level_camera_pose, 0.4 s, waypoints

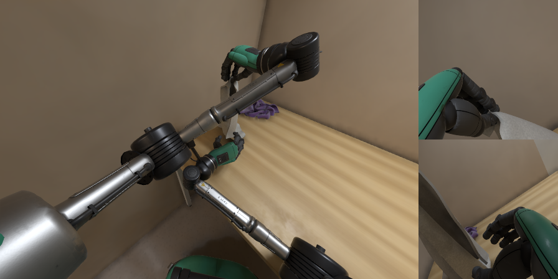R 65 377 394, 14 26 96, 97 -25 -7, 44, tips 15 17 125, 21 76 126, 4 76 125, -13 77 121, -27 79 109. L 73 177 467, -34 81 48, 47 59 -66, 0, tips 12 -39 125, 22 -50 126, 4 -51 127, -13 -47 122, -28 -49 109. Base. Head 9 38. Camera 500, -1 70 71, 100 2 0
R516594348514526596597475493044t500500500i500500500m500500500r500500500l500500500 L518544367466581548547559434000t500500500i500500500m500500500r500500500l500500500 B500500500 E500500

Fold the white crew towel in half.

R517594350514526596597475493044 Lt506476490i498512495m501510494r500499500l500499500
